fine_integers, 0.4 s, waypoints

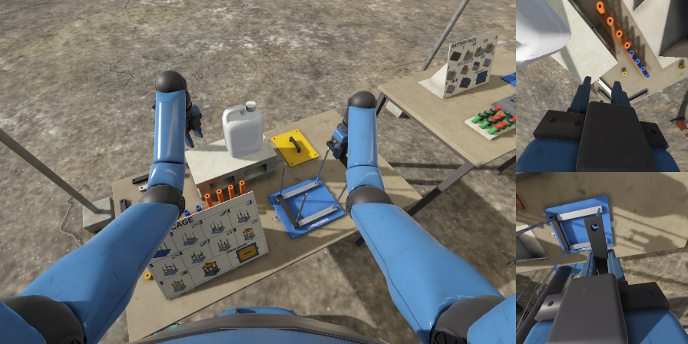R 667 -305 315, 0 0 -100, 42 -91 -1, 23. L 671 223 387, 7 -4 -100, -88 47 -8, 40. Base. Head 0 54. Camera 104 0 980, 58 0 -81, 0 -100 0
66732,-30549,31471,-30625,-6780,41,2303,67079,22309,38669,-15916,26586,-1093,4003,0,0,0,9,9481

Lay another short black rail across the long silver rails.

66732,-30537,30611,-30630,-6782,36,34,67059,22315,38676,-15917,26585,-1094,4003,5,-2,-5,6,9478
